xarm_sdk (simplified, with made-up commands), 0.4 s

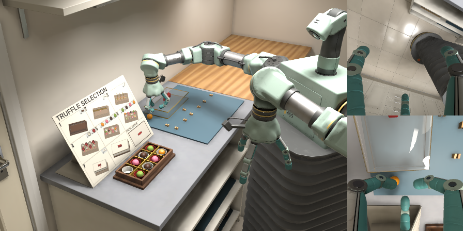R 402 -614 919, -9 -6 -99, -14 99 -4, 35, tips 0 -26 132, 22 13 133, -22 13 133. L 410 192 1158, 0 0 -100, 0 -100 0, 142, tips 0 82 147, 71 -41 147, -71 -41 147. Base. Camera 946 860 1786, -34 -79 -50, -92 40 0
right.set_servo_cartesian([401.9, -613.8, 918.6, -177.5, -5.8, -172.3])
right.set_gripper_position(210)
right.move_thumb(0.0, -25.8, 132.4)
right.move_index(21.9, 12.7, 132.7)
right.move_middle(-22.2, 12.8, 132.8)
left.set_servo_cartesian([409.6, 191.8, 1158.2, -180.0, 0.1, 0.0])
left.set_gripper_position(850)
left.move_thumb(0.0, 82.0, 146.6)
left.move_index(71.1, -41.1, 146.5)
left.move_middle(-71.1, -41.0, 146.5)
base.move(0.0, 0.0, 0.0)

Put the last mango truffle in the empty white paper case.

right.set_servo_cartesian([425.6, -629.2, 908.7, -176.7, -5.9, -169.6])
right.set_gripper_position(207)
right.move_thumb(0.0, -25.3, 132.4)
right.move_index(22.7, 13.1, 132.7)
right.move_middle(-21.6, 12.3, 132.7)
left.set_servo_cartesian([409.3, 191.8, 1158.4, -180.0, 0.2, 0.0])
base.move(0.1, 0.1, 0.0)
